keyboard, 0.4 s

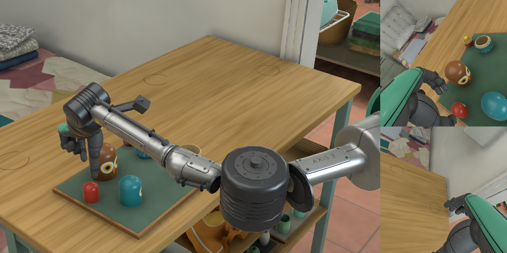R 314 398 1334, 0 100 0, -44 0 90, 96, tips 15 -12 123, 21 106 124, 4 106 125, -13 107 122, -28 104 102. L -185 651 931, 0 100 1, 34 1 -94, 46, tips 15 -16 124, 24 -77 125, 6 -77 126, -10 -40 66, -22 -39 59. Camera 753, 1 52 86, 100 -3 0

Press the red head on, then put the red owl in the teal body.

L> a2 f17 s5 q1
